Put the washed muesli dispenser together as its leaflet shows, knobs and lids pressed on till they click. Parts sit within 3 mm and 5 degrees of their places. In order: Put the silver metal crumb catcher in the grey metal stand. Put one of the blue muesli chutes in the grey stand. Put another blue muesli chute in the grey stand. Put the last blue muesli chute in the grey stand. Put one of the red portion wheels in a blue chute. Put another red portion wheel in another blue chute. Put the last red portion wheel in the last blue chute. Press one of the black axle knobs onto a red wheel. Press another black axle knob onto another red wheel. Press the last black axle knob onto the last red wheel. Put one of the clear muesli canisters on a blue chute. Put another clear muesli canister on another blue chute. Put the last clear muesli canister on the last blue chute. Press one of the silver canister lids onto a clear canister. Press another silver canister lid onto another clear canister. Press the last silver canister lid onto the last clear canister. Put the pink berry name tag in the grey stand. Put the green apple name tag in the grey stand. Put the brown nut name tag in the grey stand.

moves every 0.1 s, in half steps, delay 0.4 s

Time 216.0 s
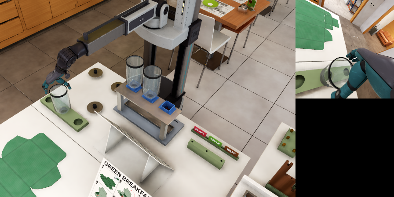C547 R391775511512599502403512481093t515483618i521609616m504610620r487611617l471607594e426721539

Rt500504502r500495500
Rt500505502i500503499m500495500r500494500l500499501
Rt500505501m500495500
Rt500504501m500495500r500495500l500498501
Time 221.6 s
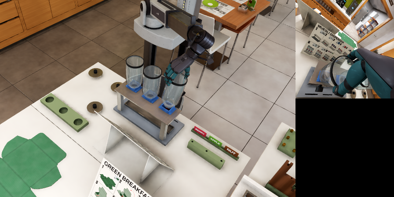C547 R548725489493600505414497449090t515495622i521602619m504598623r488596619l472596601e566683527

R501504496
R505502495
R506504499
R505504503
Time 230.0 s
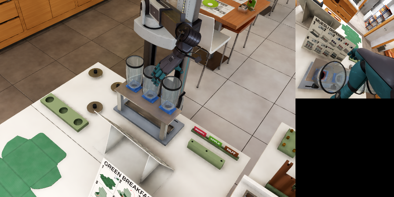C547 R535722487508598517415515450093t515475615i521618610m504620613r487621610l471615588e550676519

hold
hold
hold
Rt500503502i501496503m501498501r500493503l500499501
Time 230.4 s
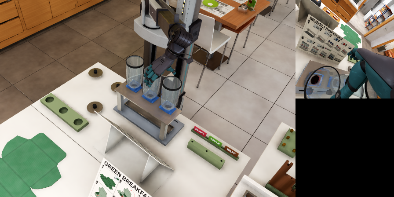C547 R528723486508598517415516450093t515475615i521618610m504620613r487621610l471615588e543677519

Rt502508505i502490507m501493505r500462508l501483512
Rt500512506i502488508m502488508r501433496l504449514
Rt499512505m502488507r503427471l509428494
Rt500508503i501494503m501492505r503452467l509441473
Rt501504501l507470473
Rt502501500r501495491l503490483
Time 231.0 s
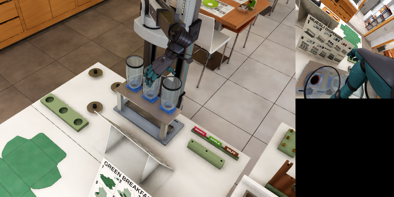C547 R528723486508598517415515450093t515476616i522616611m504619614r487616612l471614589e543677519

Rt499500500l502497493
R484496499500502500500t499504500i500497501m500496500r501498493l501498495
R461492498498504498500t499507500i500494502m500493500
R431492501497506496500t500510500i500491503m500490500
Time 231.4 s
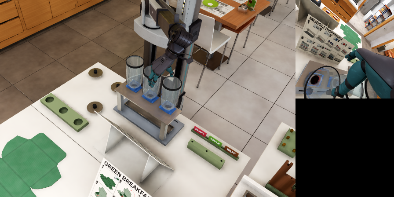C547 R528723486508598517415515450093t515490622i524604619m506606623r490535587l480536579e543677519

R404496505495508497500t500510500i500490503m500490500
R388506512496508499500t500511500i500490502m500489500r500499499
R390520520496508499500t500511500i500490501m500489500
R393532527496508499500t500510500i500489501m500489500
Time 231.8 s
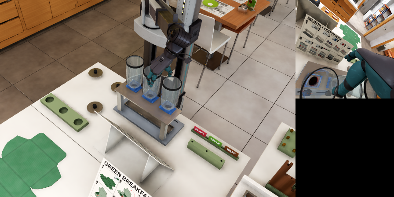C547 R525722486508598516414515451093t515494622i524601620m506602623r491532579l482532571e540676518

R400542532494508501500t500507500i500489500m500489500
R405552538494508501500t500506500i500496500m500495500
R410558543496506501500t500505500i500498500m500495500
R412562546496506501500t500505500i500497500
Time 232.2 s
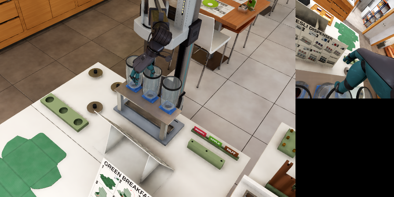C547 R504724488511599513412516456066t515507622i524588623m506588623r491531578l482532570e521677521

R416566546494506501500t500499499m500496499r500500499l501500500
R418568545494508501500t500497500i499500500m500499500r500500499l501500501
R420570547496508501500t499500500i500499500r500500499
R420572547496506501500t500503500r499500500
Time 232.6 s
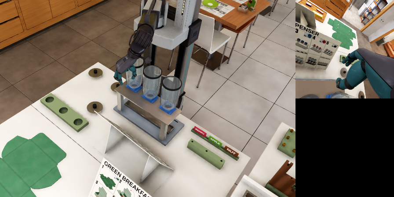C547 R484734496512599509409515460048t515516622i524579623m506578623r491531578l482532570e504687530

R424574547496506503500t500503500i500497500m500498500r500500499
R426576544496508503500t501510498i499494499m500494498r500499497l501500498
R429578540497508505500t500501500i500500499m500500499r500500499l500501500
R431584537497508505500i500502500m500502500
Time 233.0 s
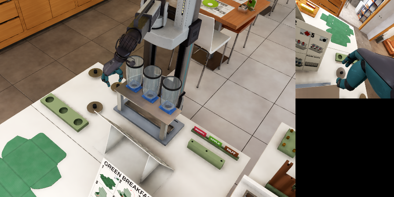C547 R467749505513599505408513464046t515516622i524577623m506576623r491531578l482532570e491700540

R435590535497510507500r500500501
R444592529497510509500t500499500
R453598524500510510500
R464604518500510510500
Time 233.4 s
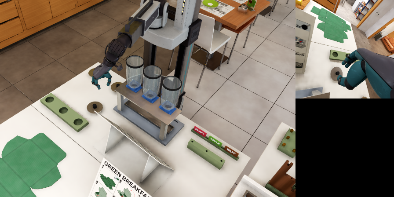C547 R453763513512599502406512468035t516522621i523573623m506572622r491531577l482532569e479714549

R474610512500510510500
R483598509501508508500
R493582505
R498552500500502502500
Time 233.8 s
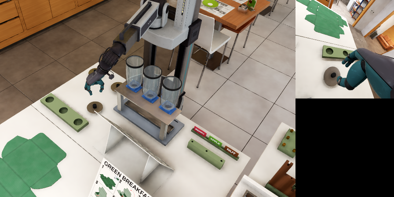C547 R440784520506600499403506475041t515520622i524576623m506575623r491531578l481532570e472732554

R498524500
hold
hold
hold
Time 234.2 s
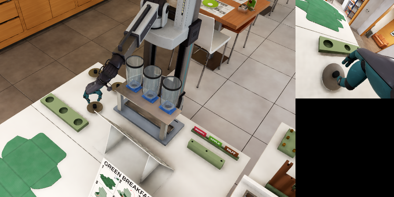C547 R436805522501600500402501480041t515520622i524576623m506575623r491531578l482533570e472750554

hold
R498514500t500502500i500498500m500499500
R498528500t500505500i500495500m500495500
R498534498
R498530498498500500500t500504500i500495500m500495500
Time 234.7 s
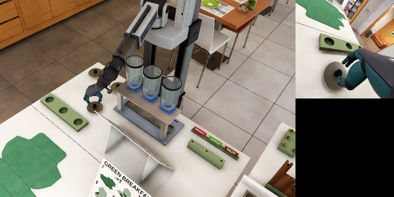C547 R436808522501600499402501480041t515520622i524576623m506575623r491531578l482533570e472753554

R498520500t500504500i500495500m500495500
Ri500495500m500495500
Rt500504500i500495500m500495500
Rt500504500i500495500m500495500
